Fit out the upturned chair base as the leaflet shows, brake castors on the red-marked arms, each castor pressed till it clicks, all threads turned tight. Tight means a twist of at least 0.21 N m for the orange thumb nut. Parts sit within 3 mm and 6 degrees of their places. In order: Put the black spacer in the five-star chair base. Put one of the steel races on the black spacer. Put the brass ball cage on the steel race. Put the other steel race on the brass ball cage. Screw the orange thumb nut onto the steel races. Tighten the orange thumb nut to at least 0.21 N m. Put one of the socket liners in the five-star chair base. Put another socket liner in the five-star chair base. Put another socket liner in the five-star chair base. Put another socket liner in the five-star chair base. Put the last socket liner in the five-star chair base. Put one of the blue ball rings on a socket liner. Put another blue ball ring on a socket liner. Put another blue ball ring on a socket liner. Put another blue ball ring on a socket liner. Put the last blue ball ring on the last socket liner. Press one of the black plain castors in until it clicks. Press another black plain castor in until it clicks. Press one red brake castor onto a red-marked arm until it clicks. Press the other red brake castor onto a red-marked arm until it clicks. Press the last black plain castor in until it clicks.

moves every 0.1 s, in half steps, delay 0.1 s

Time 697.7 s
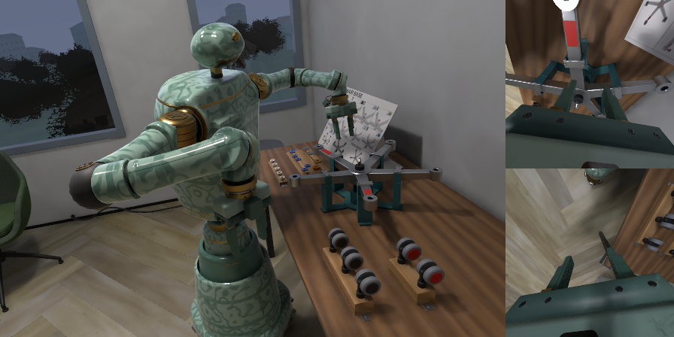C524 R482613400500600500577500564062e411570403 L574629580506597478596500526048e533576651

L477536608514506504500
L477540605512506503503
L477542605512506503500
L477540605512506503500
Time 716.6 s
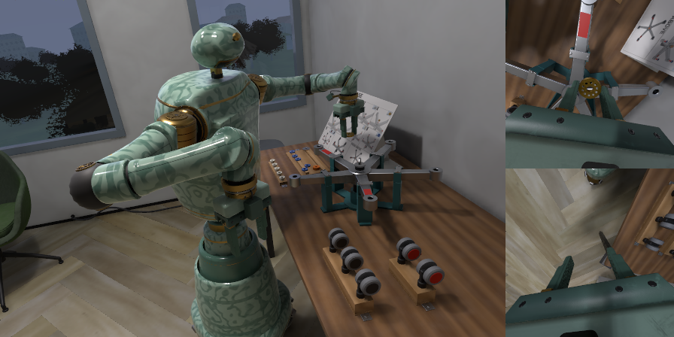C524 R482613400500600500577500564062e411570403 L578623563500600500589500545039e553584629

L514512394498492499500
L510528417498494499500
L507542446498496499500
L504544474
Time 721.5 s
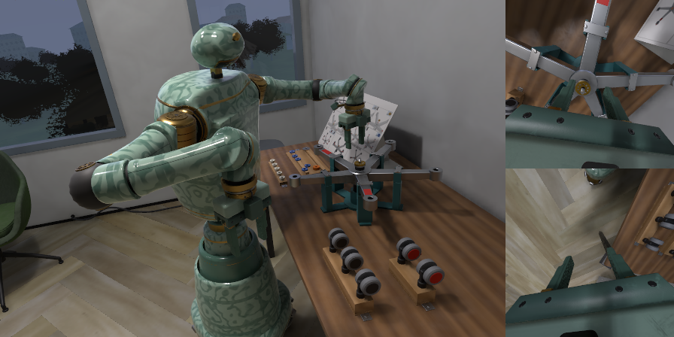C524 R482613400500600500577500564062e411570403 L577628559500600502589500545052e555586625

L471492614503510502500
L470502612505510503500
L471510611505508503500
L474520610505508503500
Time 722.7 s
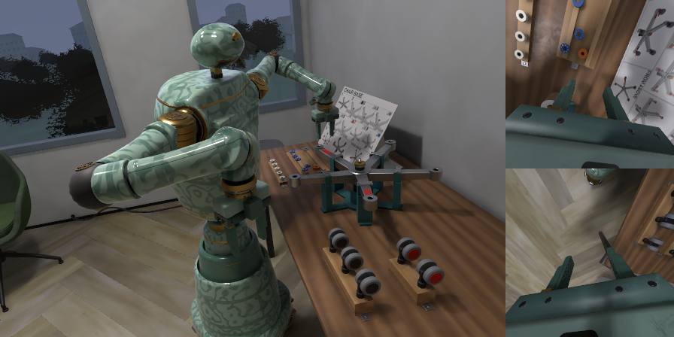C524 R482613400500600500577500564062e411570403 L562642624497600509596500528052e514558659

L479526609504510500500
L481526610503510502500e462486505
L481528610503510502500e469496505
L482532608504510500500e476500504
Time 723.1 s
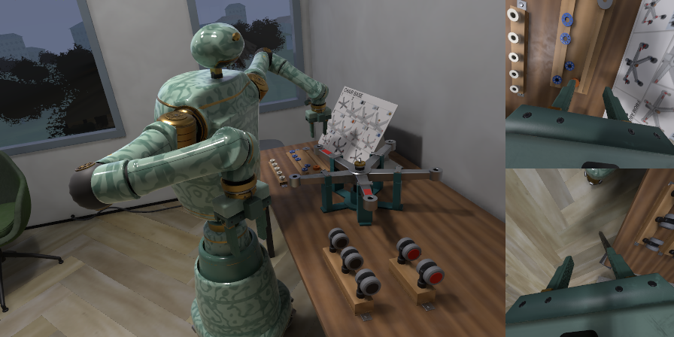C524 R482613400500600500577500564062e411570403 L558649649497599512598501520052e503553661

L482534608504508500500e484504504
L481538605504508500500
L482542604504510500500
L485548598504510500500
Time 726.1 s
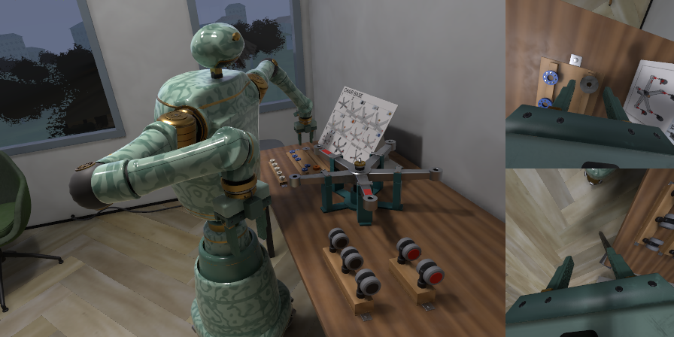C524 R482613400500600500577500564062e411570403 L548674691496598517598500521052e508564662

hold
hold
L498500499
L497500501
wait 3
L500514500
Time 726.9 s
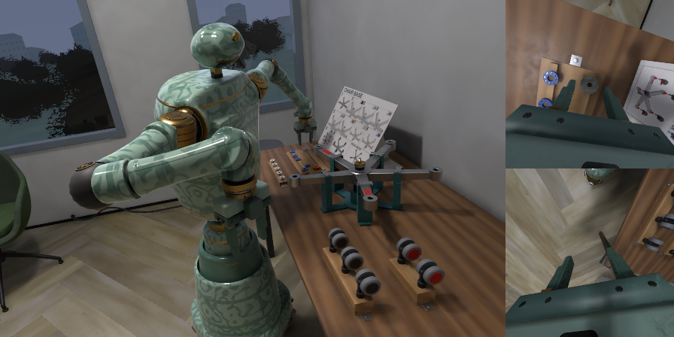C524 R482613400500600500577500564062e411570403 L548674691496598517598500521052e508564662

L500530500
L500534500
L500528500
L499516502
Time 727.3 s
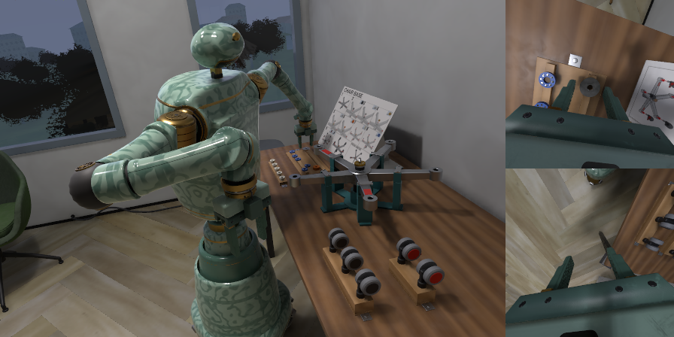C524 R482613400500600500577500564062e411570403 L548680691496598517598500521052e513568661

L500508500
hold
hold
L499498502500500500460
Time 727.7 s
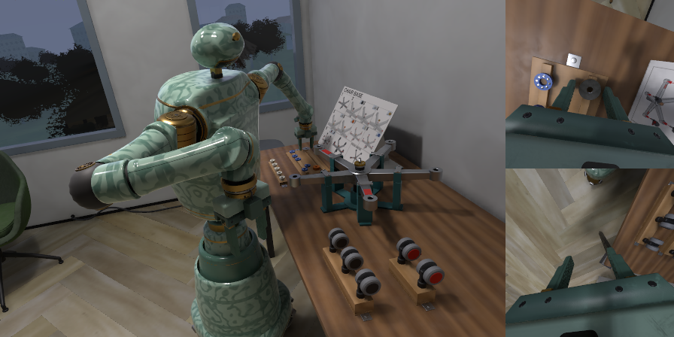C524 R482613400500600500577500564062e411570403 L548681691496598517598500521052e513569661

L499498502500500500460
L500500500500500500460
L498500499500500500490
L498500499500500500490
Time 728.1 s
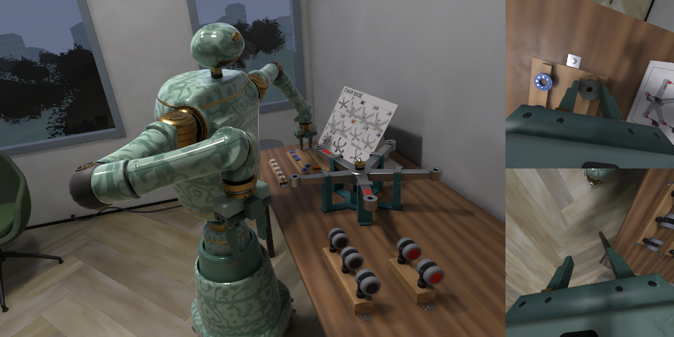C524 R482613400500600500577500564062e411570403 L548681692496598517598500521039e513569661

L500500500500500500490
hold
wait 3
L500482500
L501462498
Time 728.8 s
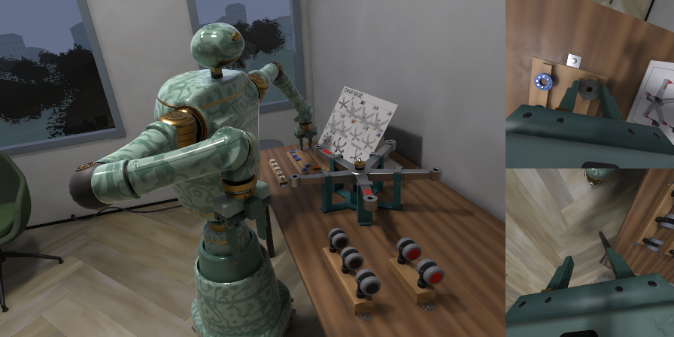C524 R482613400500600500577500564062e411570403 L548681691496598517598500521039e513568661

L502446489
L504438474
L511434451e460460504
L518436427e467464501
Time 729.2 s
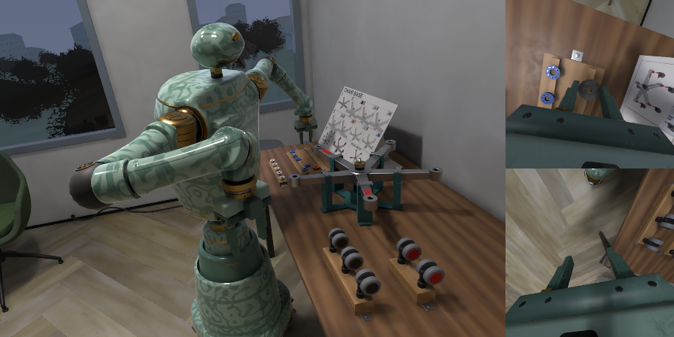C524 R482613400500600500577500564062e411570403 L549670688496598517598500521039e507562662

L523440411500502500500
L524446402
L526450399
L526454399
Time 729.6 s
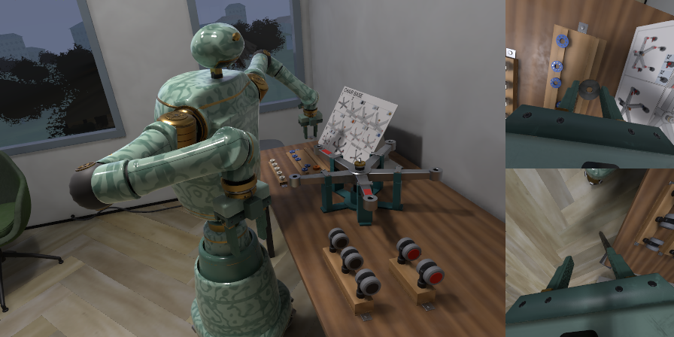C524 R482613400500600500577500564062e411570403 L553657669497598518598499520039e502555662

L527458397
L528462395e523506497
L528464395499502502500e529518499
L528464395
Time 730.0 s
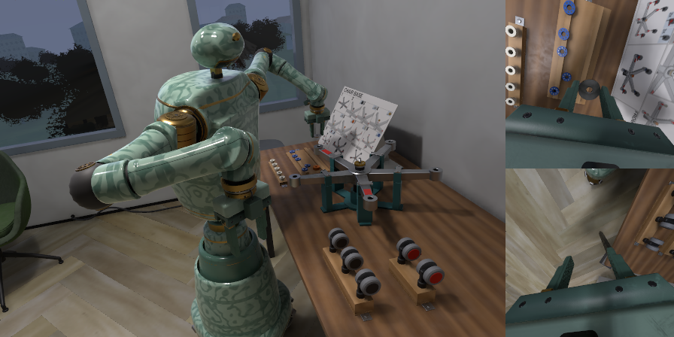C524 R482613400500600500577500564062e411570403 L559649648497598518598500520039e505553661

L529464394
L528464395
L527460397
L523456400498502499500
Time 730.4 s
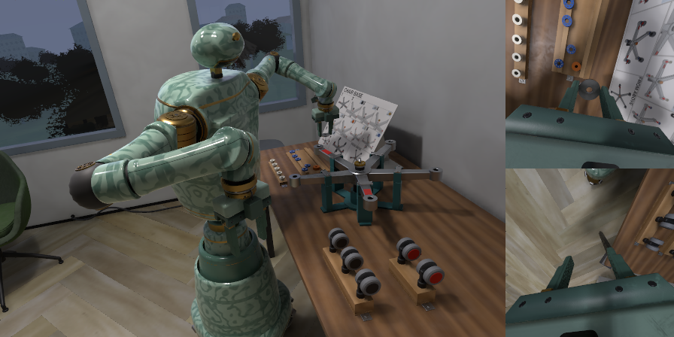C524 R482613400500600500577500564062e411570403 L564641626496598518598500519039e514558659

L520452400
L518450401
L518452401
L519454399
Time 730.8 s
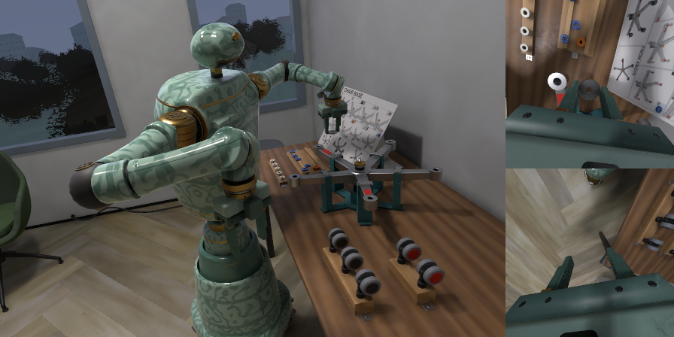C524 R482613400500600500577500564062e411570403 L568631605497598517598500518039e526568655

L519460395e590562428
L521468391e591538419
L522478390500502500500e587512410
L523486388e578494409
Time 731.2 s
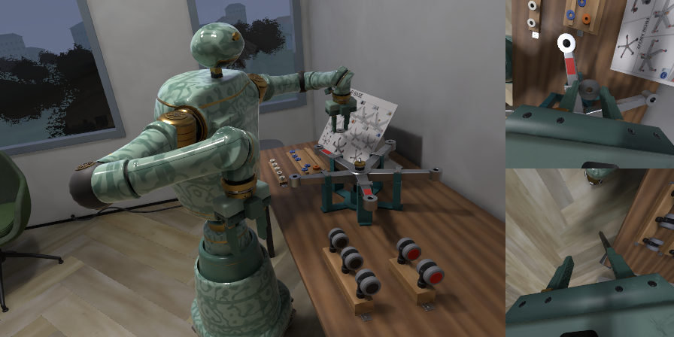C524 R482613400500600500577500564062e411570403 L572623583497598517598500518039e544581641

L523494388e568482410
L522502390e558490407
L523512395
L521524403497502501500
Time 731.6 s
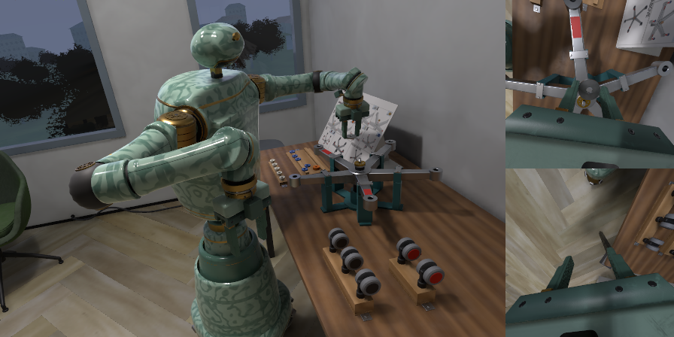C524 R482613399500600500577500564062e411569403 L578623557497598518598500517039e561579616

L515534428
L510540452
L504540477
L500536493
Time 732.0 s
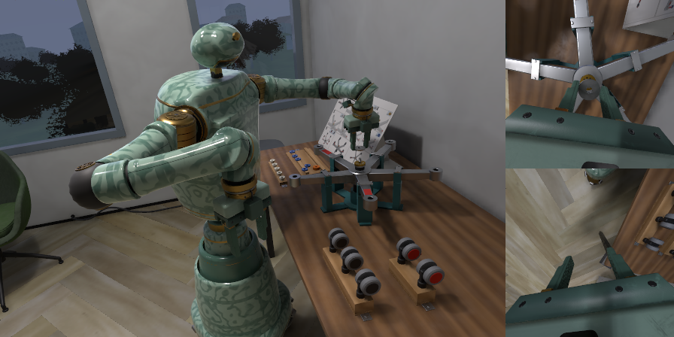C524 R482613400500600500577500564062e411570403 L580631545497598518599500516039e564584605

L499522502
L499510502
hold
hold
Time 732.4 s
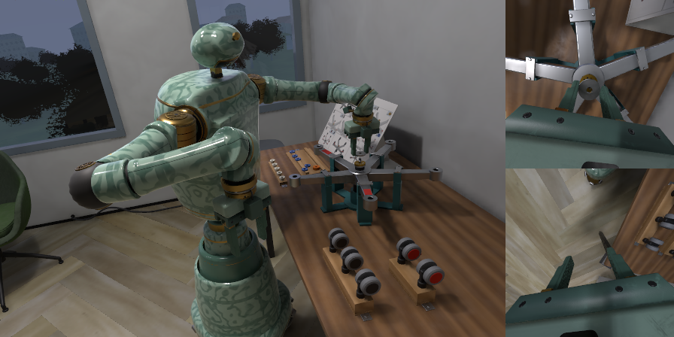C524 R482613400500600500577500564062e411570403 L580634545497598517599500517039e563587605

hold
L499502502
L499508502
L499510502
L499510502
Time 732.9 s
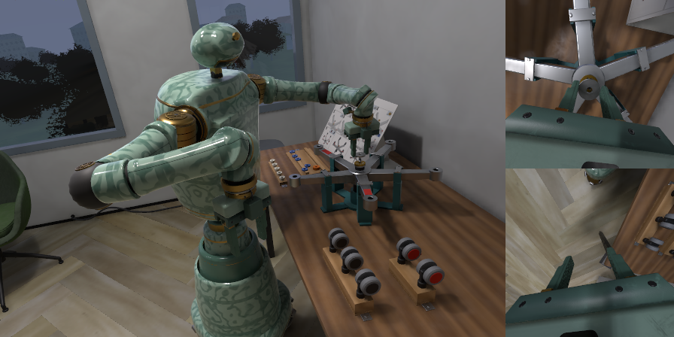C524 R482613400500600500577500564062e411569403 L580635545497598517599500517039e563587605

L499510502
L499512502
L499512502
L500510500
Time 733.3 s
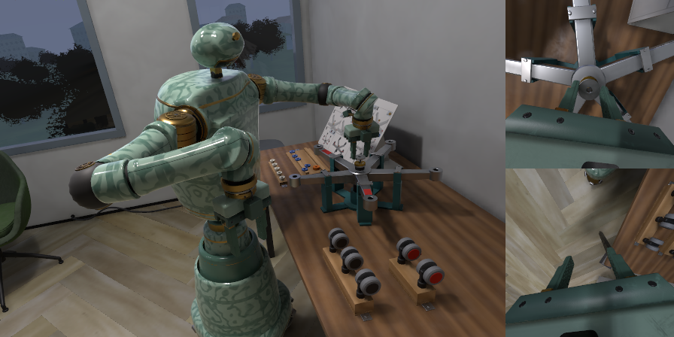C524 R482613400500600500577500564062e411570403 L580637546497598517599500517039e563589606

L500510500
L500510500
L499510502
L500510500
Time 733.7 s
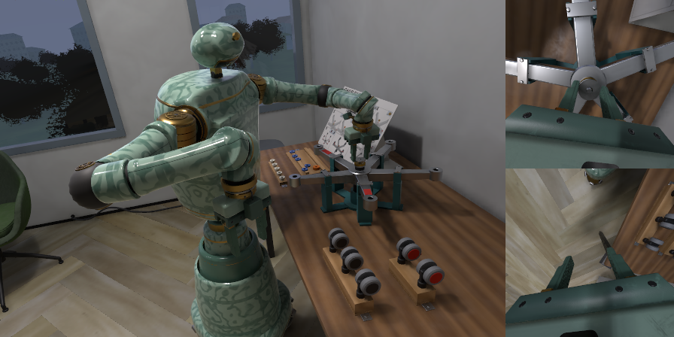C524 R482613400500600500577500564062e411570403 L580640546497598517599500517039e562591605

L500510500
L499510502
L499508502
hold
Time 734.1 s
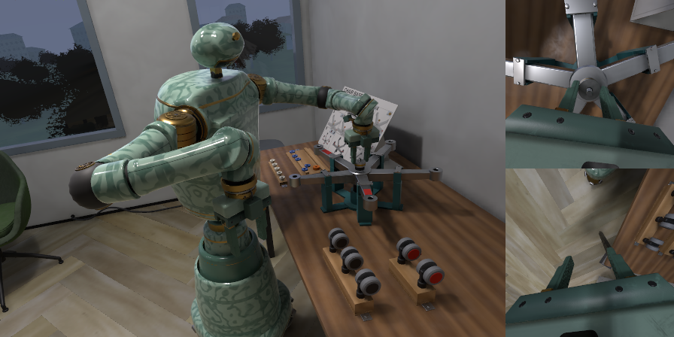C524 R482613400500600500577500564062e411570403 L580642546497598517599500517039e562592605

hold
L500500500500500500500
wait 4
L499500502500500500513
hold
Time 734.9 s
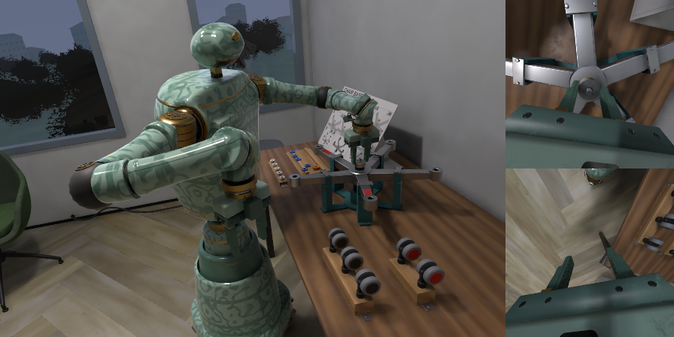C524 R482613400500600500577500564062e411570403 L580642546497598517599500517039e562592605

hold
hold
L500490500
L500476500
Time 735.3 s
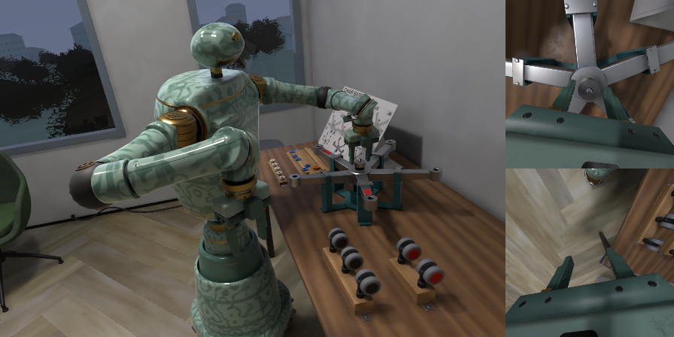C524 R482613400500600500577500564062e411570403 L580642546497598517599500517052e562592606

L499458502500498500500
L497444505500492500500
L496442523498484499500
L494448548497476501500
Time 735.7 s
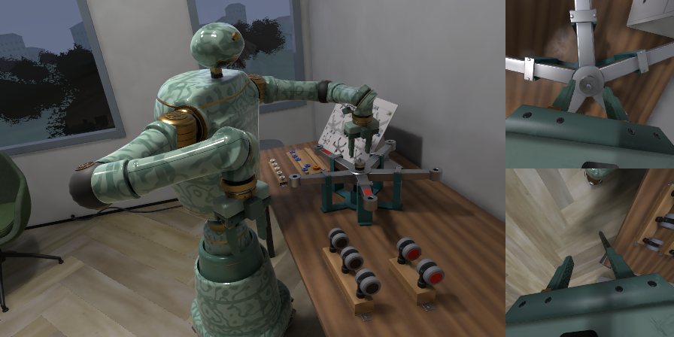C524 R482613399500600500577500564062e411570403 L580633546497599517598500520052e563586606

L491462574496468500500
L490476590496464500500
L488492598497462498497
L486504597497462498497
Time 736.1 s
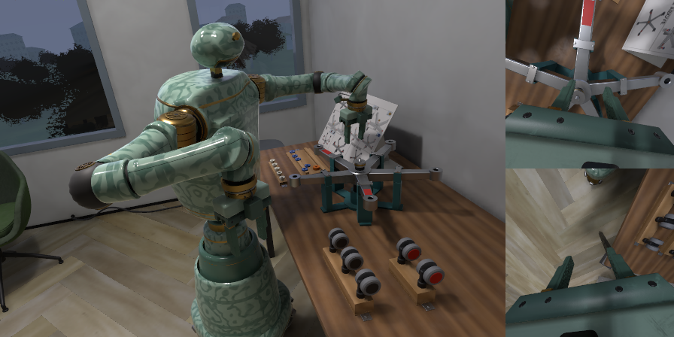C524 R482613400500600500577500564062e411570403 L579626562495599513591500542052e559579620

L485514596497462498500
L483520597496462500500
L482524596497462498500
L479528593497462498500
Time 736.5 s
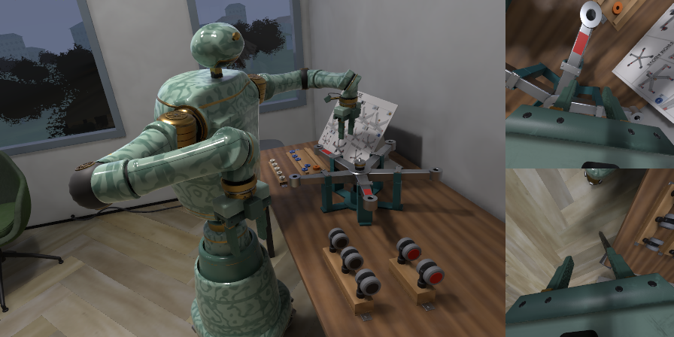C524 R482613400500600500577500564062e411570403 L576629582493599508575500566049e546577639

L478528592498462499500
L475528592499462497500
L470530589498462496497
L467536585498462496500
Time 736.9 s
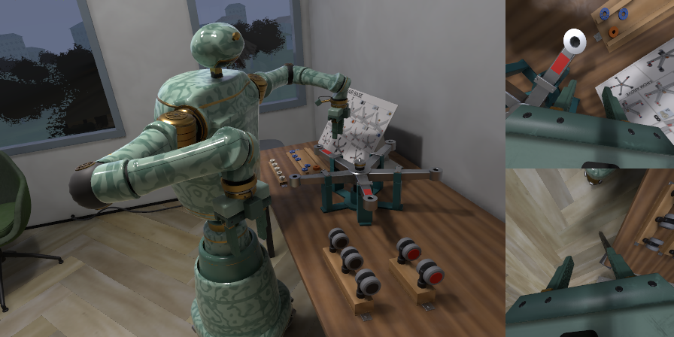C524 R482613400500600500577500564062e411570403 L571635601494600504554500584049e530572653

L465546577498462496500
L463556569498462496500
L461566561499462495500
L460574551499462495500
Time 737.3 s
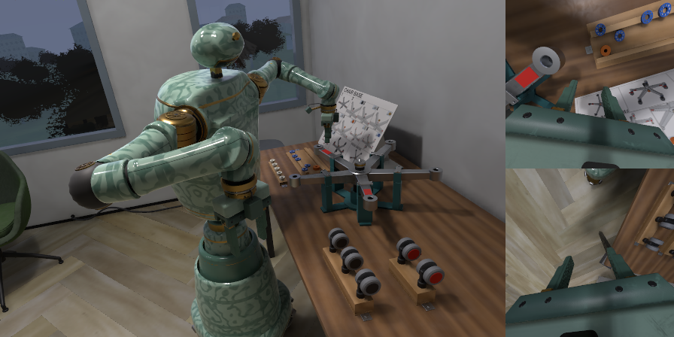C524 R482613400500600500577500564062e411569403 L564646617496600501529500596046e516565659

L463578543500462496500
L465582535500462496500
L473582526499468495500
L481578516498474496500
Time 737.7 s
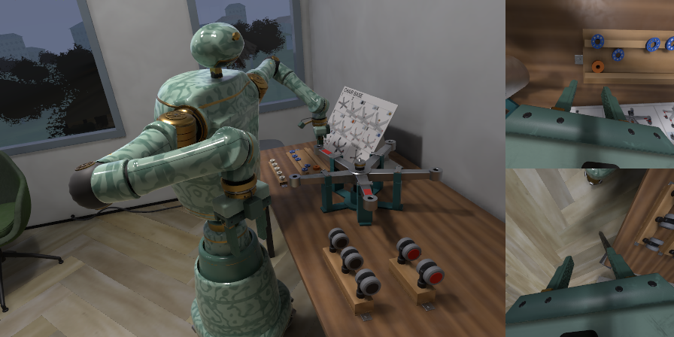C524 R482613400500600500577500564062e411570403 L556663626499600501502499600046e512563661

L488564509499484497500
L495546504
L500528500
L501512498500500500500
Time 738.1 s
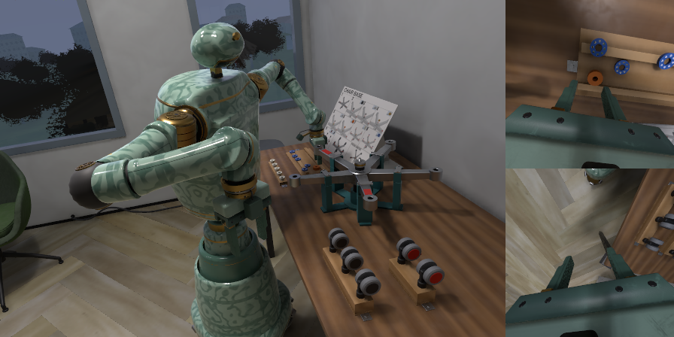C524 R482613400500600500577500564062e411570403 L554676628500600500492500600046e517567659

hold
L500500500
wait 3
L492506505
L487512511
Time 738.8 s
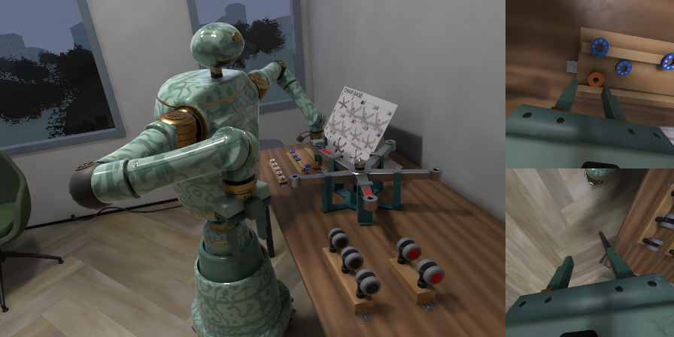C524 R482613400500600500577500564062e411570403 L554676628500600500492500600046e518567659

L487522513
L491528511
L494528506
L497520501
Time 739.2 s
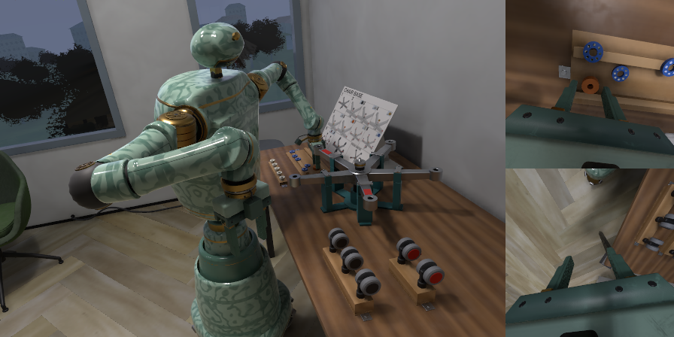C524 R482613400500600500577500564062e411570403 L552681630500600500492500600046e519568659

L500512500
hold
hold
hold
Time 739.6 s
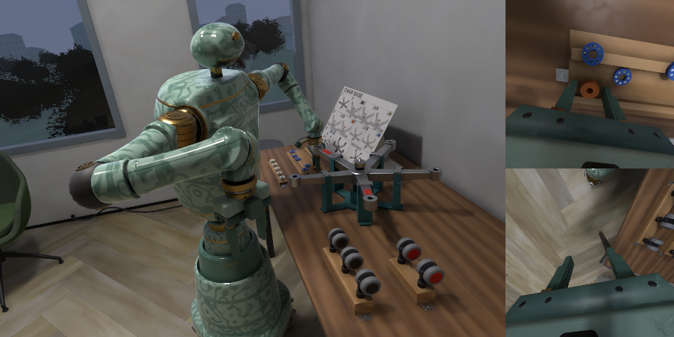C524 R482613400500600500577500564062e411570403 L552684630500600500492500600046e520570658

L500500500500500500460
L500500500500500500460
L500500500500500500469
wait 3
L499482502
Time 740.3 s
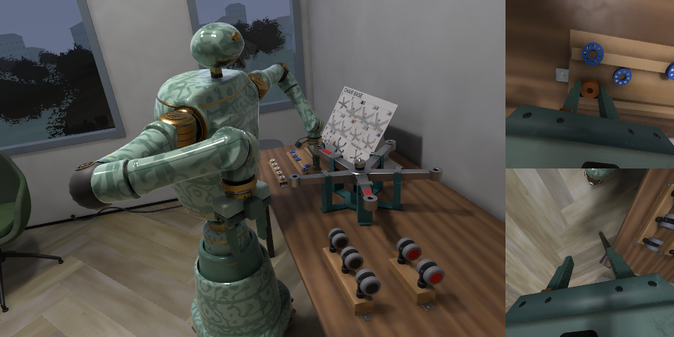C524 R482613400500600500577500564062e411570403 L552684630500600500492500600031e520570658

L500462500
L503440495500498500500e468474511
L508424486500496500500e463474511
L518410474500494500500e467476508
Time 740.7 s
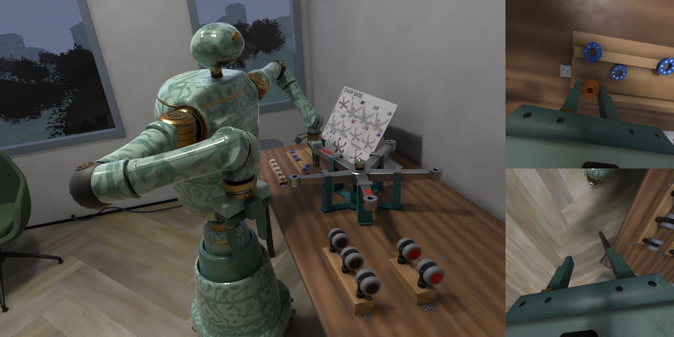C524 R482613400500600500577500564062e411569403 L552677630500600500492500600031e516566659

L528406461499494502500e478484505
L534408451499492502500
L537412445500492500500
L538418437500492500500
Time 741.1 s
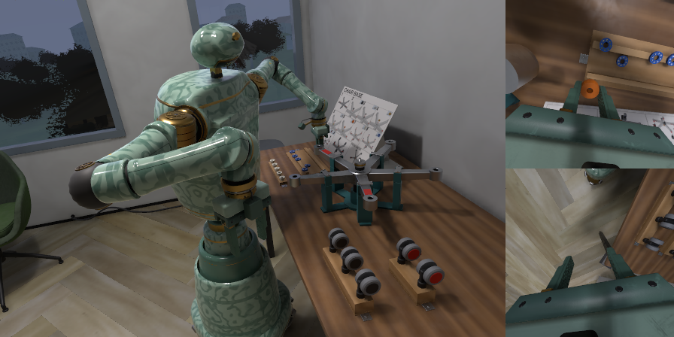C524 R482613400500600500577500564062e411569403 L559655621500600500486500599031e512563661

L541424429500494500500
L543432421500494500500
L542440415500492500500
L538446409499492502500
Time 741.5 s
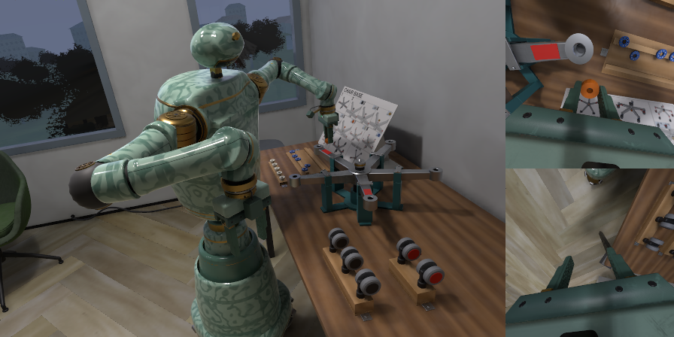C524 R482613400500600500577500564062e411569403 L566642608501600500482500598031e518566659

L536450405499492502500
L533452403500492500500
L528454403500494500500
L525456401500494500500e582522430
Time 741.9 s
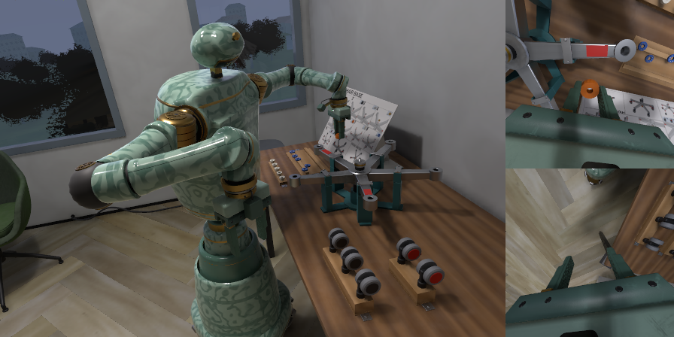C524 R482613400500600500577500564062e411570403 L573631588500600500476500597031e535574650

L524460398498492499500
L519470395498492499500
L516482393500494500500
L513498396500494500500
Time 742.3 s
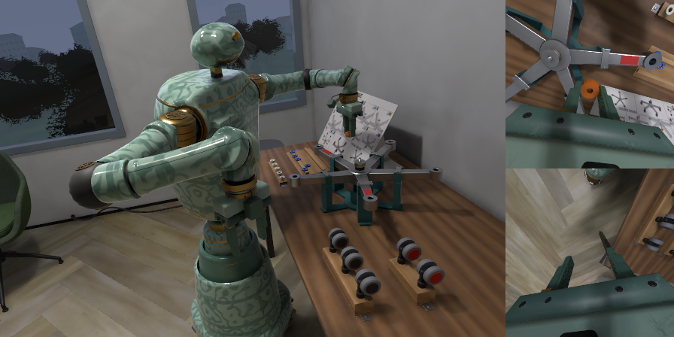C524 R482613400500600500577500564062e411569403 L578623567500600500471500596031e551578633

L512514402498494499500
L507532427498494499500
L503544455
L502544480
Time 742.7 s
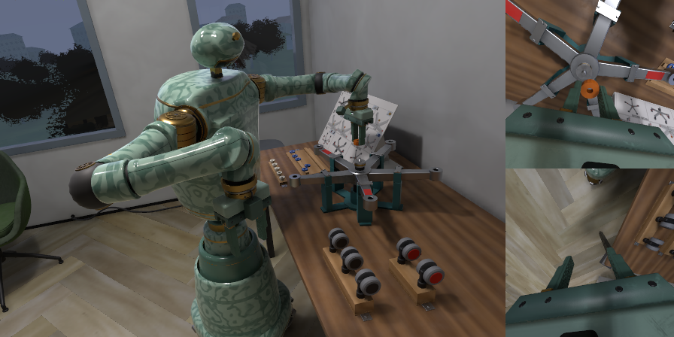C524 R482613399500600500577500564062e411569403 L580626547499600501467499594031e561580616

L500536496
L500522500
hold
hold
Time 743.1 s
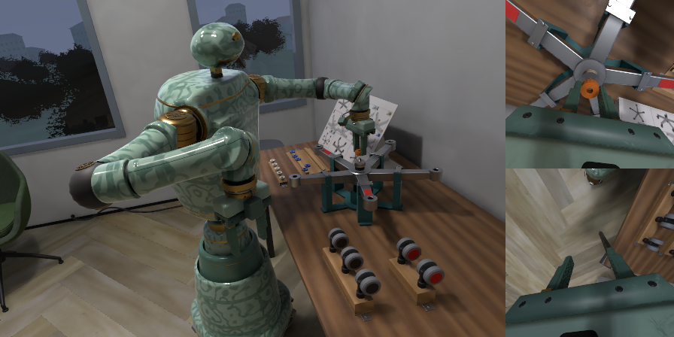C524 R482613400500600500577500564062e411569403 L580633544500600500467499594031e561585614

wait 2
L499502502
L499508502
L499510502
L499510502
